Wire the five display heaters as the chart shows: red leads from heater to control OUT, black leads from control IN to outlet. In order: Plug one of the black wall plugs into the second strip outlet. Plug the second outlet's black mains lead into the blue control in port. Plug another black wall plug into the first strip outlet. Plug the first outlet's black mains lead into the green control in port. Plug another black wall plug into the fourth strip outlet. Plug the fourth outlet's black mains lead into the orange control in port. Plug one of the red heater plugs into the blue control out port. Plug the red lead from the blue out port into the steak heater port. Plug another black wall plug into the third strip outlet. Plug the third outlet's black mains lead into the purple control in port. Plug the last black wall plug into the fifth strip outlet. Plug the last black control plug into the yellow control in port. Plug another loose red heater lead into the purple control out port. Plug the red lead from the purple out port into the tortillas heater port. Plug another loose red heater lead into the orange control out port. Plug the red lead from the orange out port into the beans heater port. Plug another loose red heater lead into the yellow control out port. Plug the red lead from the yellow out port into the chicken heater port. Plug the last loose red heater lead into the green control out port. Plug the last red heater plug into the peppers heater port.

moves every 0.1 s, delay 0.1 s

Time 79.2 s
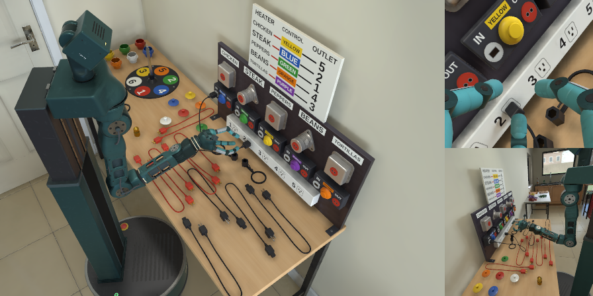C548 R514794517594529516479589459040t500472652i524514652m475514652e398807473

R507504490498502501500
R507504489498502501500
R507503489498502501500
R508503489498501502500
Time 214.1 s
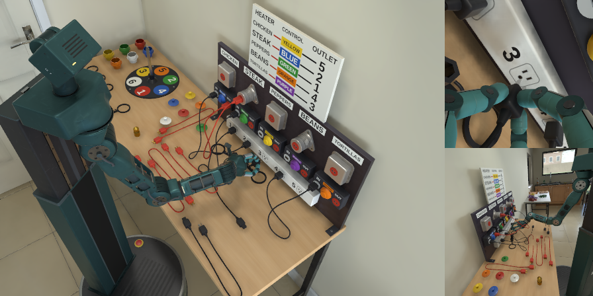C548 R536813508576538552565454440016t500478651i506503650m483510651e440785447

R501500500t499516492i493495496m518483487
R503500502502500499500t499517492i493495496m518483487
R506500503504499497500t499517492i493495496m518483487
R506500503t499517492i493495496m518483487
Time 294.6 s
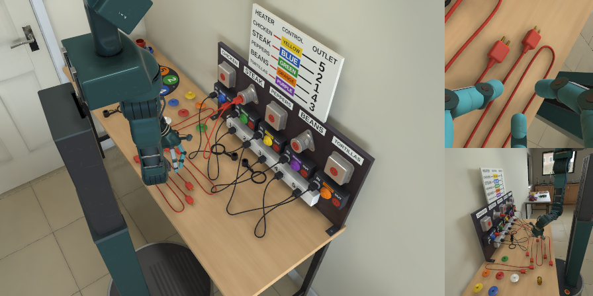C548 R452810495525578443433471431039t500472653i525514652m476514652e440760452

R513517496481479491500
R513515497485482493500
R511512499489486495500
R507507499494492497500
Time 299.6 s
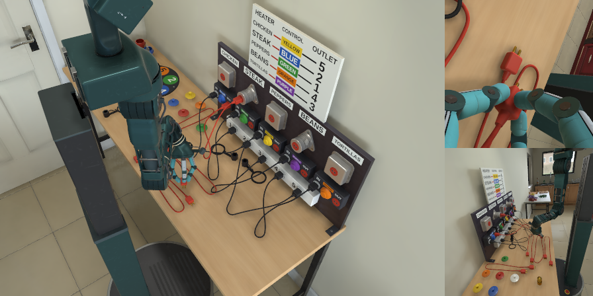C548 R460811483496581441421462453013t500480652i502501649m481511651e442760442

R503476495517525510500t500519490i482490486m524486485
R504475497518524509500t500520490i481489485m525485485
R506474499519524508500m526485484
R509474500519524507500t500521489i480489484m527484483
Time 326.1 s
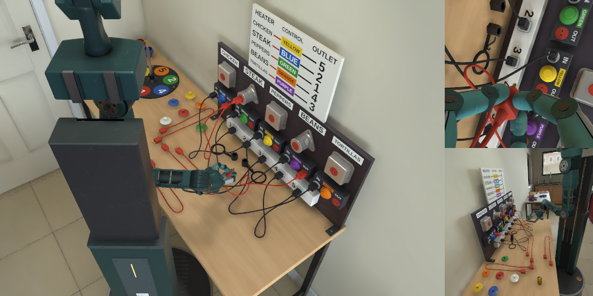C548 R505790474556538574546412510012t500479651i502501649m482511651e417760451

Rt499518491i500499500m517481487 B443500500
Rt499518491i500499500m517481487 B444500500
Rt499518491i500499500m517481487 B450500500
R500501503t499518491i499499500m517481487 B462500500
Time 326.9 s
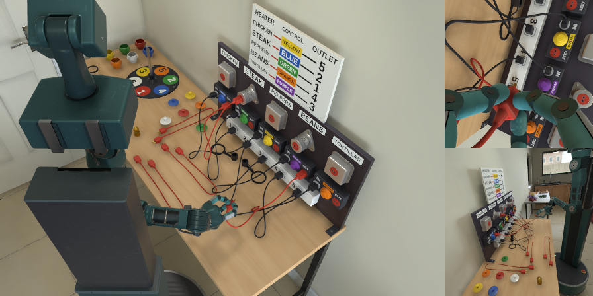C548 R505790438557537574546412509012t500479651i501501649m482511651e418760416

Rt499518491i500499499m517481487 B501500454
Rt499518491i500499500m517481487 B500500441
R500499496t499518491i500499500m517481487 B500500435
Rt499518491i500499500m517481487 B500500434
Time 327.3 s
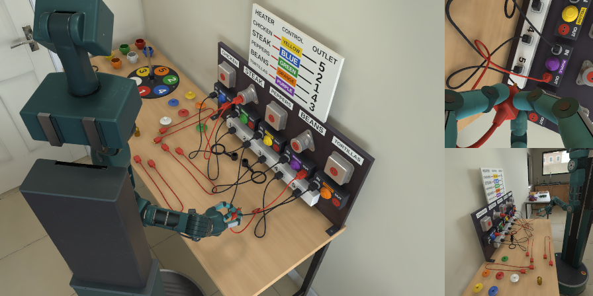C548 R510790428566537565547412503013t500479651i502501649m482511650e420760417

R500500500t499518491i499499500m517481487 B500500438
Rt499518491i500499500m517481487 B500500447
Rt499518490i500499499m517481487 B500500462
R500500500t499518491i500499499m517481487 B500500479
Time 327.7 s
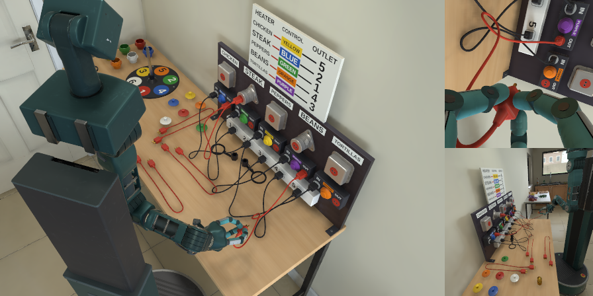C548 R515790412576537553547412495012t500479651i502501649m482511650e424760417

Rt499518491i500499500m517481487
R500500501t499518491i500499500m517481487
Rt499518491i499499500m517481487
Rt499518491i499499500m517481487
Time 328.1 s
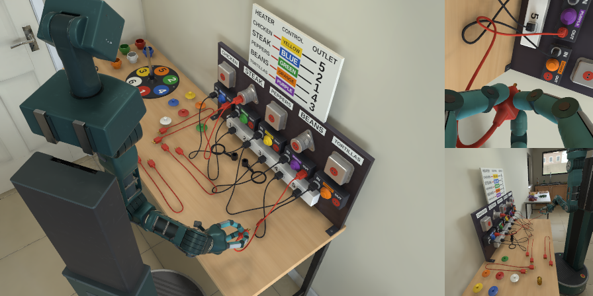C548 R515790410577537551547412494013t500479651i502501649m482511651e425760417

Rt499518491i500499500m517481487
Rt499518491i500499499m517481487
Rt499518491i500499499m517481487
Rt499518491i500499500m517481487
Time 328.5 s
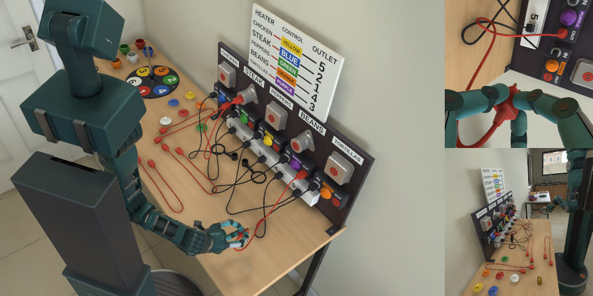C548 R515790411577537551547412494013t500479651i502501649m482511651e425760418

Rt499518491i500499500m517481487
Rt499518491i500499500m517481487
R505499502504501502500t499518491i499499499m517481487
R514496506512503505500t499518491i499499499m517481487
R524492511519505508500t499518491i500499500m517481487
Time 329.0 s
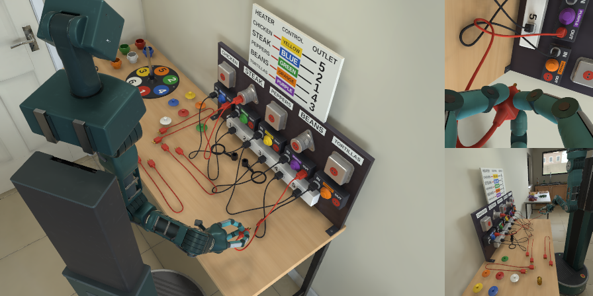C548 R517790411577537552548413489012t500479651i502501649m482511651e426760417

R534489515524505511500t499518491i500499500m517481487
R542485518524504513500t499520489i499498499m520479485
R547481520521502513500t499523487i496497497m522478482
R549478521516500511500t499524487i494495496m524477480
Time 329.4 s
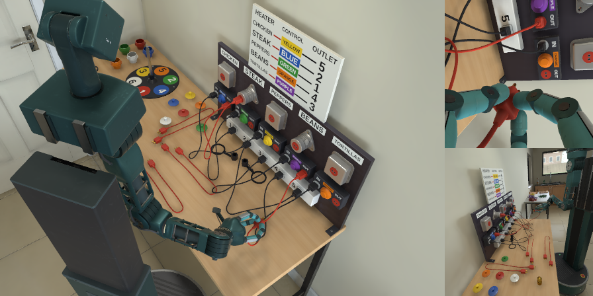C548 R535783420575531559561434457012t500480651i501501649m482511650e443759407

R549476521511499508500t499522488i495496497m522477482
R549475521507500506500t499522488i497497498m522477482
R548474521505500505500t499522488i497497498m522477482
R547473520503501504500t499522487i498497498m522477481
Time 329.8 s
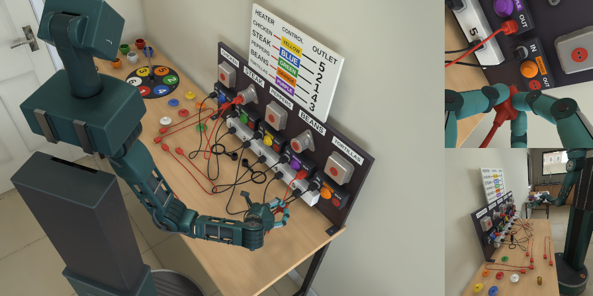C548 R553774428571531563567446450011t500480651i501500649m482510650e459755403

R547472520501502503500t499522488i498498499m522476482
R547472521501503502500t498522488i498498499m522476482
R546471521501504502500t498522487m522476481
R541473519500505502500t498522487i498498498m522476481
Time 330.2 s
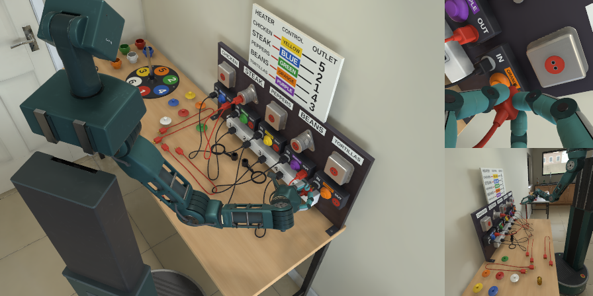C548 R573762437572533561568450447012t500480651i501500649m482510650e478746404

R532477515499505501500t498522487i498498498m522476481
R520485510t498522487i498498498m522476481
R508493504500501500500t499520490i499498499m519478484
Rt499515493i501500500m515482489
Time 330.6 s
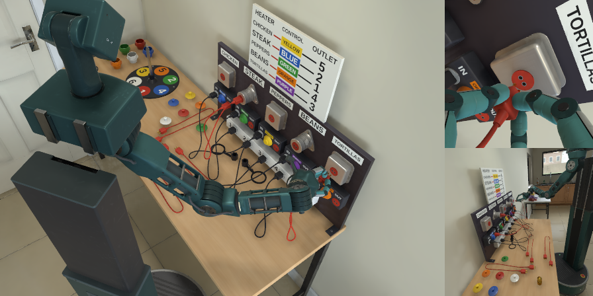C548 R586754443574534557566451443012t500480650i501501649m482511650e490737407

Rt499515493i501499500m515482489
Rt499518491i500499500m517481487
Rt499518491i500499500m517481487
Rt499518491i500499500m517481487
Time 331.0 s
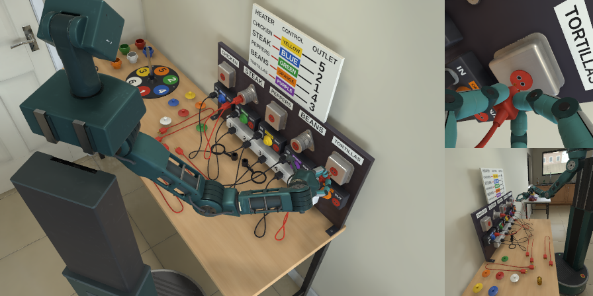C548 R585754442574534557566451443012t500479651i502501649m482511650e489737407

Rt499518491i500499500m517481487
Rt499518491i500499500m517481487
R502500502500501500500t499518491i500499500m517481487
R505500505t499518491i500499500m517481487
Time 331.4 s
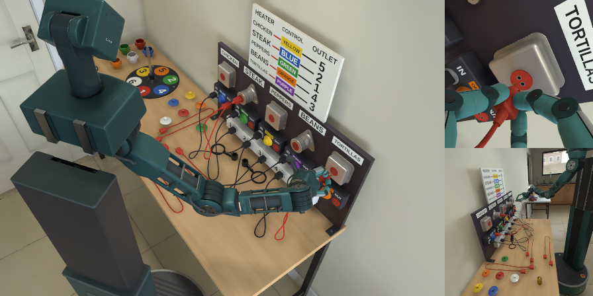C548 R586754443575534557566451443012t500479651i502501649m482511650e490737407

R506499506499501500500t499518491i500499500m517481487
R506500505499500500500t499518491i500499499m517481487
R505500504t499518491i500499499m517481487
R505499504t499518491i500499500m517481487
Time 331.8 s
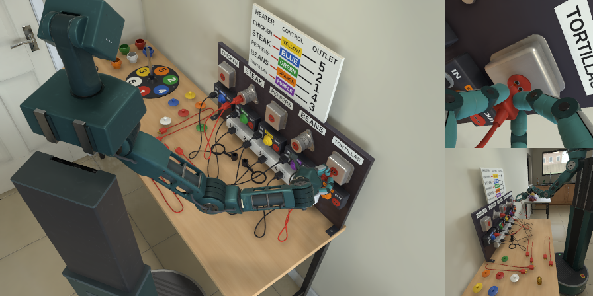C548 R588754445575535556566451443012t500479651i502501649m482511650e491736408

R506499505t499518491i500499500m517481487
R508500506t499519491i500499500m518480487
R507501506t499521489i498498499m520479484
Rt499522488i496496497m522478482
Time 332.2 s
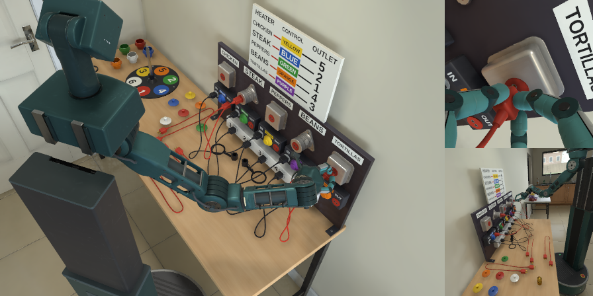C548 R590754446575535556566451443012t500479651i502501649m482510650e494733409

R505502504t499523488i494495496m523477482
Rt499522488i496496497m522477483
Rt499522488i497497498m522477483
Rt499522488i497497498m522477482
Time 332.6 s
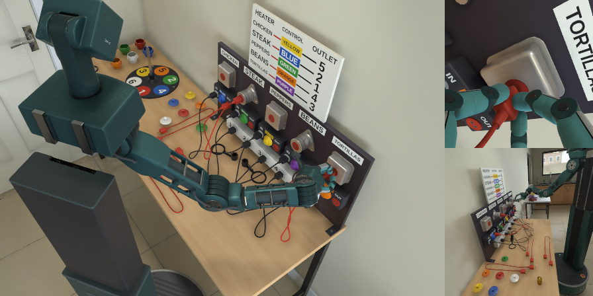C548 R590754446575535556566451443011t500479650i501500649m482510650e494733409

Rt499522488i498497498m522477482
R503501503t499514494i499498499m514485491
R501500501t500502499i500499500m503497499
R500500500t500499500i501500500m499500500
Rt500499500i501501500
